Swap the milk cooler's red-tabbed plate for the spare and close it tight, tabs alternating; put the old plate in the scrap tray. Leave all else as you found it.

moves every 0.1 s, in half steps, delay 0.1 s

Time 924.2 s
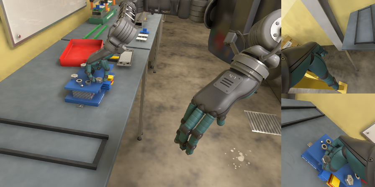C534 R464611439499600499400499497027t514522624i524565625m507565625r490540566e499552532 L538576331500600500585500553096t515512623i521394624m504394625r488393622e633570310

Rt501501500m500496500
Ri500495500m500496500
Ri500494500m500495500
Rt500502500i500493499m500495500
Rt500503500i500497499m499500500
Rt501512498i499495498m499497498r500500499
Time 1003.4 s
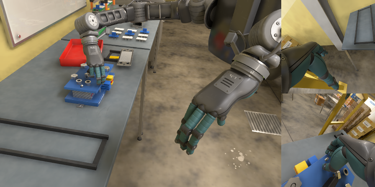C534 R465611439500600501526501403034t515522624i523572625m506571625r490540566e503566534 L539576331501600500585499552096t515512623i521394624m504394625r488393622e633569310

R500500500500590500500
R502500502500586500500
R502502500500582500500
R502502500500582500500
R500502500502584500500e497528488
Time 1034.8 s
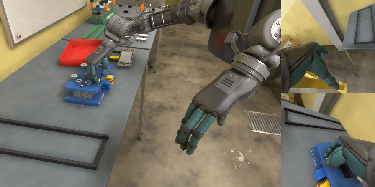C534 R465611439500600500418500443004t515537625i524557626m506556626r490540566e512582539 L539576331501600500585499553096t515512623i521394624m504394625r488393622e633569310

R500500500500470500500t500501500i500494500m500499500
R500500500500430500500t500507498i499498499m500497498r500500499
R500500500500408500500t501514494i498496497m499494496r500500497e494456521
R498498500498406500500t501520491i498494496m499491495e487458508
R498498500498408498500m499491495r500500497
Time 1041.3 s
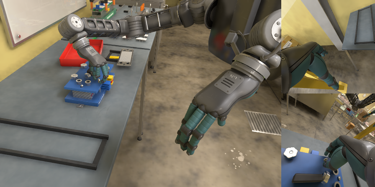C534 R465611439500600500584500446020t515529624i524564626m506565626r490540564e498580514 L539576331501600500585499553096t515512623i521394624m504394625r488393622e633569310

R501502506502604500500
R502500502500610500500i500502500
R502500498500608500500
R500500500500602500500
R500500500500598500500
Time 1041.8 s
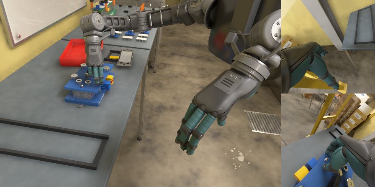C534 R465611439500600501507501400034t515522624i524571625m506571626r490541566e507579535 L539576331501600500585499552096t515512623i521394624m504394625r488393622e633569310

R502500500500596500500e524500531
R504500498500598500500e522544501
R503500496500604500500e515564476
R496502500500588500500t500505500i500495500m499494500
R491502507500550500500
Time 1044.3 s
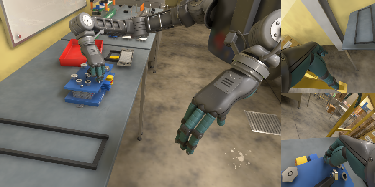C534 R465611440500600500562500421000t518542624i523549625m506547622r490541561e504584524 L539576331501600500585499553096t515512623i521394624m504394625r488393622e633569310

R503492496500438500500e476482449
Rt500517493i498491497r500501497e489492479
hold
Ri498491496r500501498
R503500494500498500500t500515493
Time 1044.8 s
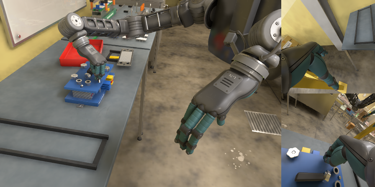C534 R464610440500600500586500449000t517543623i524549625m505543621r490542557e498580514 L539576332501600500585499552096t515512623i521394624m504394625r488393622e633569310

Rt499506497i499500499m501507502r500500502
Rt499489500i501514501m501521504r500498506e496490502
R503506496t498479501i501520501m501526504r500499507
R504510498502510500500t498491501i501510500m501513503r500499506e502492514
R502508500502548500500t499488501i499512499m500512501r500499505e514498547
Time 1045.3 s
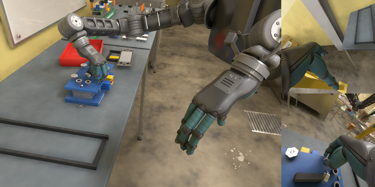C534 R465610439500600499586500450019t516530624i525563626m506564625r490541562e498579514 L539576331501600500585499553096t515512623i521394624m504394625r488393622e633570310

R500502502502588500500m500506500e528498579
R500502504502608500500i499507500
R502500502500610500500
R502500500500606500500
R502500500500602500500
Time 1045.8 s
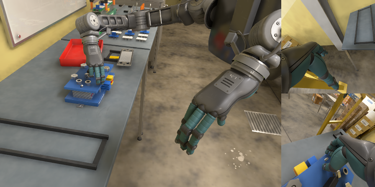C534 R465611439500600501522501402034t515522624i524571625m506571625r490540566e505577532 L539576331501600500585499552096t515512623i521394624m504394625r487393622e633569310

R500500500500598500500
R502500500500592500500e519494528
R504500498500592500500e516536502
R502502496500598500500e512564478
R496502500500586500500t500506500i500495500m499496500
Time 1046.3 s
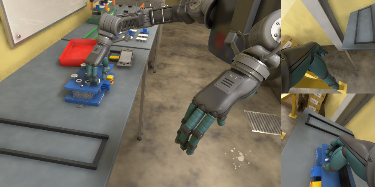C534 R466611439500600500439500421034t515522624i524572625m507571625r490540566e511576542 L539576331501600500585499553096t515512623i521394624m504394625r488393622e633569310

R491504507502548500500m499497501
R493506507i500495500m499497501
Rt500504500i500495500m500497501
Rt500504500i500495500m500496500
Rt500504500i500495500m500495500
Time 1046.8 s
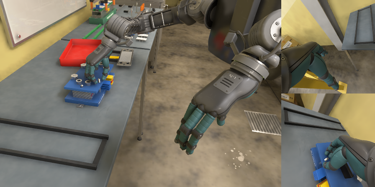C534 R465611439500600500418500443020t515529624i524565625m506564625r490540566e512582539 L539576331501600500585499552096t515512623i521394624m504394625r488393622e633569310

Rt500504500i500495500m500495500
Rt500504500i500495500m500495500
Rt500504500i500495500m500495500
Rt500504500i500495500m500495500
R500500500500498500500t500504500i500494500m500495500
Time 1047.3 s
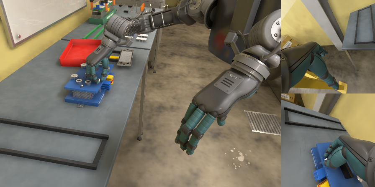C534 R465611439501600500418501442007t515535624i524557626m506557625r490540566e512582539 L539576331501600500585499552096t515512623i521394624m504394625r488393622e633569310

R500500502500466500500t500504500i500494500m500495500
R500500502500426500500t500505500m500499500
R500500502498408500500t500505498i499498498m500497498e495450523
R500498500496408500500t501512495i498496497m499494496r500500497e487456510
R498498500498408500500t501518492i498493496m499491495
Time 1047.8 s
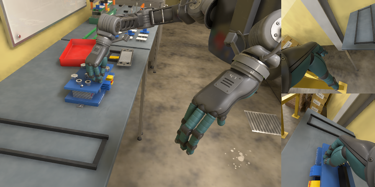C534 R465611440500600501457501410000t516539624i524551625m506553625r490540566e512577542 L539576331501600500585499552096t515512623i521394624m504394625r488393622e633569310

R498496498498404500500r500500497
R498494496498400500500t501516493r500500497
R497492494498396500500i498495498r500500497
R499492494498392500500t500515494r500500497
R501492492498390500500r500501497
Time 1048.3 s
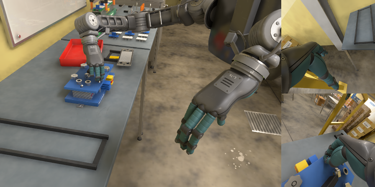C534 R464611440500600500544501410000t517543623i523549624m505547622r490540561e505579531 L539576332501600500585499552096t515512623i521394624m504394625r488393622e633570310

R501492492500398500500r500501497
R503492494500436500500t500515494i498493497
Rr500501498
Rm500499500
Rr500501499
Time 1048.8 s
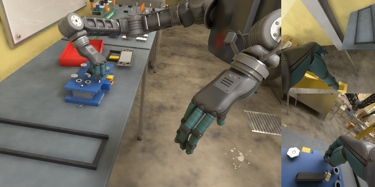C534 R464610440500600499586500449000t517543623i523550624m505545621r490541557e498580514 L539576332501600500585499552096t515512623i521394624m504394625r488393622e633570310

Ri499493497m500500501r500501499
R503502494502498500500t500505497i500500499m501508502r500500502
Rt499489501i501514501m501520504r500499505
R503506494t498479501i501519501m501522503r500499507
R505508495500510500500t498489502i501510501m501514504e503500510
R504508500502548500500t499488501i500511500m500512501r500499505e516500546
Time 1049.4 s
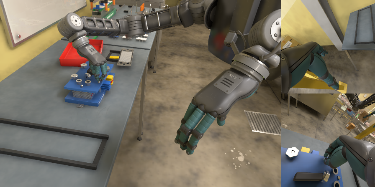C534 R464610439500600500587500450011t516534624i524561625m506560624r490541561e498580513 L539576331501600500585499553096t515512623i521394624m504394625r488393622e633570310

R500504504502588500500i499506500m500507501
R500502504502608500500
R502500502500610500500i500502500
R502500500500606500500
R500500500500602500500
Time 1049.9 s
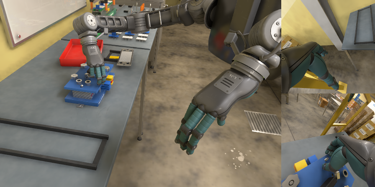C534 R465611439500600501531501405034t515523625i524571625m507571625r490540566e505579532 L539576331501600500585499552096t515512623i521394624m504394625r488393622e633569310

R500500500500598500500
R502500498500592500500e520496530
R503500496500594500500e518540500
R502500498500602500500e513568474
R496500502500586502500t500506500i500495500m499495500
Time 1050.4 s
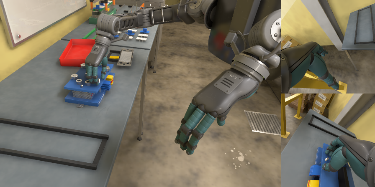C534 R465611439501600501446501416034t515522625i524572625m507572625r490540566e512578542 L539576331501600500585499553096t515512623i521394624m504394625r488393622e633569310

R491502507502546502500m498496500
Rt500506500i500495500m499497501
Rt500505500i500495500m500496501
R502502498t500504500i500495500
Rt500504500i500495500m500495500
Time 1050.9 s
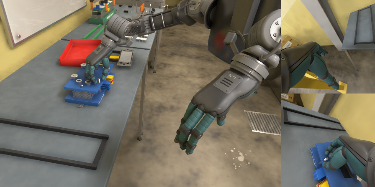C534 R465611440500600500418500443021t515529625i524566625m506565625r490540566e512584538 L539576332501600500585499552096t515512623i521394624m504394625r488393622e633570310

Rt500505500i500495500m500494500
Rt500505500i500495500m500494500
Rt500505500i500494500m500494500
Rt500505500i500494500m500494500
R500500500500494500500t500505500i500494500m500494500
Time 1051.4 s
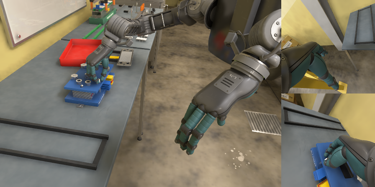C534 R465611439500600501418500443006t515536625i524558626m507556626r490540566e512584538 L539576331501600500585499552096t515512623i521394624m504394625r488393622e633570310

R500500500498462500500t500501499i499497499m500498499
R500500500498424498500t501508497i499497498m499496497r500500499
R500500502498406498500t501516493i498495497m499494495r500500497
R498498500498404500500t501520492i498493497m499491495
R498496498498402500500r500500497
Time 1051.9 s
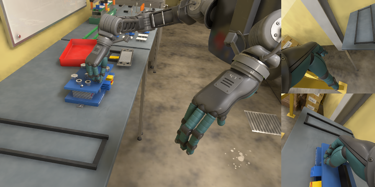C534 R465611440501600501452501413000t516539624i523551624m506553625r490540565e513580541 L539576332501600500585499552096t515512623i521394624m504394625r488393622e633570310

R498494496498400500500r500500497
R498492496498396500500t500516493
R499492494498392500500r500500497e458506420
R499492494498390500500m500495497r500501497e453492411
R499490494498388502500e455486407
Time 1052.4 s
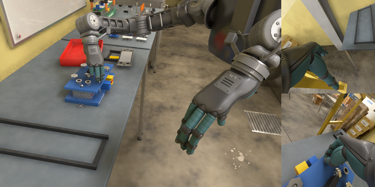C534 R465611440500600500541500409000t519543623i523551624m506548623r490540560e505583528 L539576332501600500585499553096t515512623i521394624m504394625r488393622e633569310

R501490494500408500500e462478422
R502490496500450500500t498515494r500501498
hold
hold
R503498494i498492497m500500501r500501499
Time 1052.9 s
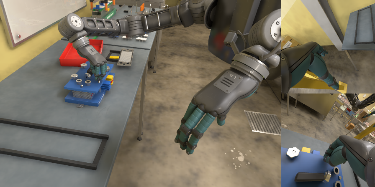C534 R464610440500600499586500450000t520545623i523552625m506544620r490542557e498580514 L539576332501600500585499552096t515512623i521394624m504394625r488393622e633569310

Rt497511495i499493497m500502502r500501500
Rt496499499i500502499m501512504r500499503
R503502494502498500500t495483501i501514500m502524505r500499505
R503506494t495477502i502518500m501523504r500497507
R504510498502520500500t496485502i500510501m500516503r500498507
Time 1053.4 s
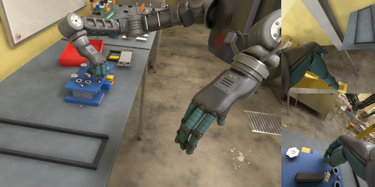C534 R464610440500600499587500450000t518541623i523557625m506552622r490542559e498579514 L539576331501600500585499553096t515512623i521394624m504394625r488393622e633569310

R502508502502562502500t499490501i500507501m499509501r500499505
R500502504502596502500i499502500
R500500504500608500500m500503500
R500500500500610498500t500499500
R502500500500606500500
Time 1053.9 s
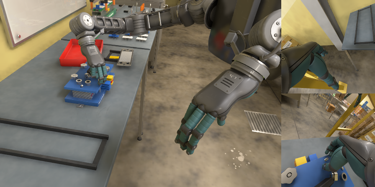C534 R465611440499600501544501410034t515522625i524571625m506571626r490540566e504580528 L539576331501600500585499552096t515512623i521394624m504394625r488393622e633569310

R502500500500600500500
R502500500500596500500e525484543
R502500498500596500500e522522516
R502500496500600500500e521560487
R500502498500602500500t500506500i500496500m500495500
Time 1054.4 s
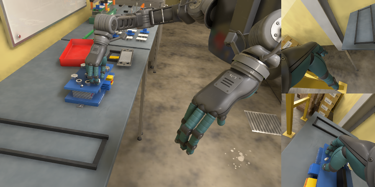C534 R465611440500600501455501411034t515522625i524571625m506571625r490540566e512578542 L539576331501600500585499553096t515512623i521394624m504394625r488393622e633569310

R495502505500572502500i500495500
R491504507t500506500m499496501
Rt500505500i500495500m499496501
R500500498502500498500t500505500i500495500m500496500
Rt500505500i500495500m500494500
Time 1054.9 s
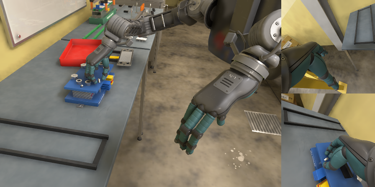C534 R464611440499600500418499443021t515529625i524566625m506564626r490540566e513586538 L539576332501600500585499552096t515512623i521394624m504394625r488393622e633569310

Rt500505500i500495500m500495500
Rt500505500i500495500m500495500
Rt500505500i500495500m500494500
Rt500505500i500495500m500495500
R500502500500496500500t500505500i500495500m500494500
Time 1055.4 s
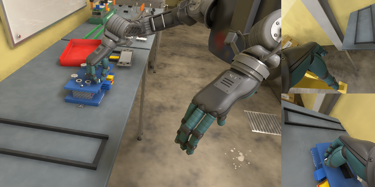C534 R465611439500600500418500443006t515536625i524558625m506556626r490540566e513586537 L539576331501600500585499552096t515512623i521394624m504394625r488393622e633569310

R500500502500462500500t500500499i500494500m500499500
R500500500500422500500t500506498i499498499m500497498
R500500500498404500500t501513495i499496497m499494496r500501498
R500498500498402500500t502520492i498494496m499491495r500500497
R498496500498400500500t501520492m499491495
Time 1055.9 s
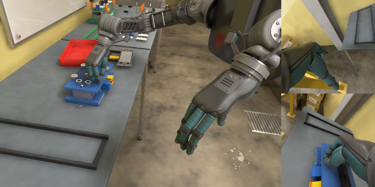C534 R465611439500600501452501412000t516539624i523552625m506553625r490540565e513582540 L539576332501600500585499552096t515512623i521394624m504394625r488393622e633569310

R498494496498396500500t501519493r500500497
R497492494498394500500r500500497
R499492494498392500500e456504419
R499492494498390500500t499516493m500496498r500500497e453492411
R501490494500390500500e454486405
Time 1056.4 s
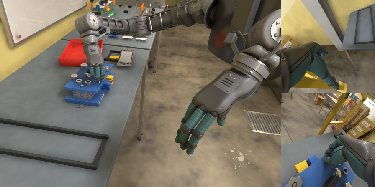C534 R465611440500600500543501410000t518543624i523551624m505547622r490540561e505584527 L539576332501600500585499552096t515512623i521394624m504394625r488393622e633569310

R501490494500412500500e465480426
R503494494500454500500t499517493i498493498r500501498e481484462
R503496494
Rt499516493r500501498
Rt499517493i499492497m500499500r500501499
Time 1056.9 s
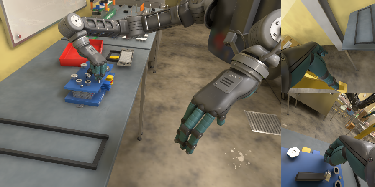C534 R464610440500600500586500450000t518544623i523552625m506544621r490541557e499580514 L539576332501600500585499552096t515512623i521394624m504394625r488393622e633569310

Rt499513494i499495498m500502501r500501500
Rt498499499i500506500m501513504r500499504e496494500
R505502493500498500500t497483501i501517501m501525504r500500507
R505506493t497478501i502518501m501523504r500500507e496490502
R504510498502524500500t497486501i500510501m500517504r500499506e505492526
R500504502502568500500t499491500i499507500m500508501
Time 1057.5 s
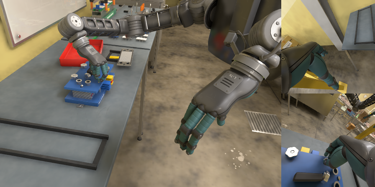C534 R465610439500600499587500451018t516531624i524564625m506564625r490542563e498579514 L539576331501600500585500553096t515512623i521394624m504394625r488393622e633570310

R500502504502598500500i499504500
R502500504502608500500
R502500500500608500500
R500500498500606500500
R500500500500600500500
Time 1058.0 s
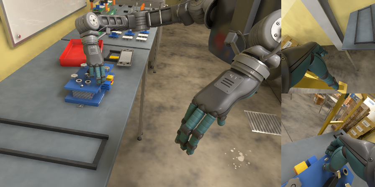C534 R465611439500600501524501403034t515523624i524571626m506571626r490540566e506577534 L539576331501600500585499552096t515512623i521394624m504394625r488393622e633569310

R502500500500594500500
R504502498500592500500e519506522
R502500498500596500500e517552492
R500500498500598500500t500504500i500496500m500496500e509566471
R494502503500572502500t500506500i500494500m499494500
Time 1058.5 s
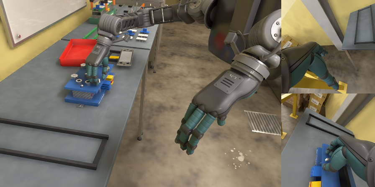C534 R466611439500600500440501420034t515522624i524571626m508572625r490540566e512577542 L539576331501600500585499553096t515512623i521394624m504394625r488393622e633569310

R491504507502532500500i500494500m499496501
Rt500504500i500494500m499496501
Rt500504500i500494500m499496500
Rt500504500i500494500m500494500
Rt500504500i500494500m500494500
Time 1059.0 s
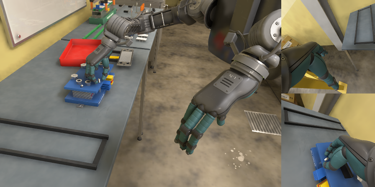C534 R465611439500600500418500443018t515529624i524563626m506562626r490540566e512583539 L539576331501600500585499552096t515512623i521394624m504394625r488393622e633569310

Rt500504500i500494500m500495500
Rt500504500i500494500m500494500
Rt500504500i500493500m500494500
Rt500504500
R500500500500488500500t500504500i500496499m500499499
